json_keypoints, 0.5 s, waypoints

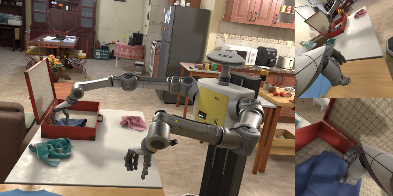R 767 -634 37, -5 3 -100, 87 -50 -5, 44, tips 13 19 134, 25 79 135, 7 79 135, -12 79 131. L 735 200 152, 0 0 -100, -2 100 0, 52, tips 13 -17 134, 25 -85 136, 6 -85 135, -12 -85 131. Base. Camera 1338 996 762, -58 -76 -29, -81 57 11
{"right": {"points": [772.3, -637.2, 157.1, 739.1, -618.2, 39.0, 794.4, -649.8, 35.6], "thumb": [13.4, 18.5, 133.5], "index": [24.8, 78.5, 135.1], "middle": [6.6, 78.7, 134.9], "ring": [-11.6, 79.4, 131.1]}, "left": {"points": [734.3, 200.0, 271.5, 733.8, 235.9, 151.5, 735.3, 164.2, 151.5], "thumb": [13.0, -17.0, 134.5], "index": [24.8, -84.6, 135.8], "middle": [6.1, -85.2, 135.3], "ring": [-11.5, -85.3, 131.3]}, "base": [0.0, 0.0, 0.000]}

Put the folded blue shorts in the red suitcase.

{"right": {"points": [772.5, -637.1, 157.2, 750.3, -624.4, 38.4, 783.7, -643.5, 36.4], "thumb": [15.2, 35.1, 132.2], "index": [24.5, 69.4, 134.1], "middle": [6.6, 73.0, 133.9], "ring": [-11.6, 69.9, 131.1]}, "left": {"points": [734.2, 199.9, 271.5, 733.7, 235.8, 151.6, 735.3, 164.1, 151.5], "thumb": [12.5, -16.8, 134.4], "index": [24.8, -84.8, 135.8], "middle": [6.0, -85.3, 135.2], "ring": [-11.5, -85.5, 131.3]}}
